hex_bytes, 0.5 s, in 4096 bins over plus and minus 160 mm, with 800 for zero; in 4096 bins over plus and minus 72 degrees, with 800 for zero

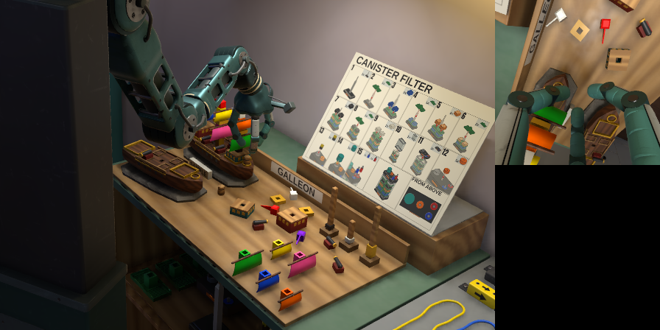R 57 745 1492, 1 100 5, -81 4 -59, 28, tips 0 -20 151, 21 12 152, -20 12 152. Base. Camera 1705, 3 48 88, 100 -6 0

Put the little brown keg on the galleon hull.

73F9C7B758607A3AD0CD38007EF80C800800800800800800800800800
